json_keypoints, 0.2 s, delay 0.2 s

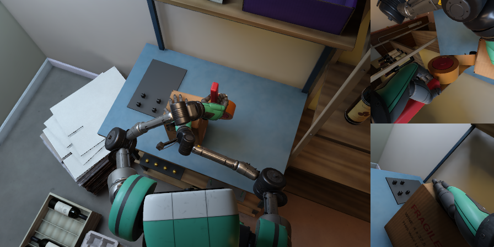R 435 241 209, 33 17 -93, 78 51 37, 29, tips 55 104 75, 27 143 98, 4 152 104, -18 147 96, -40 123 86. L 477 88 426, 91 8 -42, 15 85 50, 14, tips 23 -30 124, 19 -62 127, 4 -55 125, -12 -50 120, -27 -54 109. Base. Camera -35 -68 1448, 34 20 -92, 34 -94 -8
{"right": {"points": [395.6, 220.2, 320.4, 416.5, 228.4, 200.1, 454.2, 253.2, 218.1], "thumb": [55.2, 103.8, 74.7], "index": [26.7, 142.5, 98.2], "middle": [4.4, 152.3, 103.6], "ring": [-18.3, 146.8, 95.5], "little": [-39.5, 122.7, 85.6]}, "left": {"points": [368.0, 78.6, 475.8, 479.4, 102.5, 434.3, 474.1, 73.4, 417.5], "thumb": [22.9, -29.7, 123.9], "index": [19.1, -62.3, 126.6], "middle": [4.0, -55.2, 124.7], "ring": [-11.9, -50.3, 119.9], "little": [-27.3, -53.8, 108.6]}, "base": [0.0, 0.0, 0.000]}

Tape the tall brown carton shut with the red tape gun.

{"right": {"points": [398.3, 221.3, 314.8, 416.7, 227.7, 194.0, 454.2, 252.1, 210.4], "thumb": [56.0, 103.0, 75.6], "index": [26.8, 141.5, 99.1], "middle": [2.6, 149.8, 104.1], "ring": [-18.4, 146.9, 95.7]}, "left": {"points": [368.7, 79.4, 484.1, 478.9, 98.6, 439.5, 475.9, 81.7, 429.2], "thumb": [7.8, -60.6, 109.0], "index": [19.5, -34.1, 114.2], "middle": [4.5, -52.5, 124.1], "ring": [-11.9, -50.2, 119.9], "little": [-26.7, -53.4, 108.4]}, "base": [-0.1, 0.1, 0.000]}
